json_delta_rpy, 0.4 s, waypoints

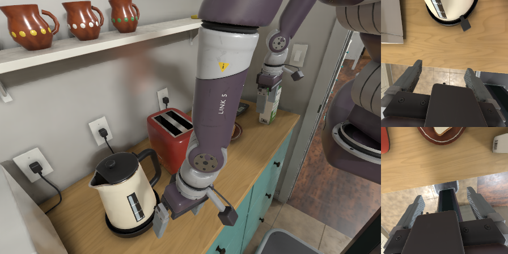R 347 -44 237, 0 0 -100, 0 -100 0, 94. L 332 471 168, 25 21 -95, -16 -95 -25, 94. Camera 130 616 588, 57 -60 -56, -76 -65 -7

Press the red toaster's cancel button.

{"right": {"position": {"x": -0.2, "y": 0.0, "z": -0.3}}, "left": {"position": {"x": 39.6, "y": -150.7, "z": -64.0}, "rotation": {"roll": -9.7, "pitch": -24.5, "yaw": -6.2}}}
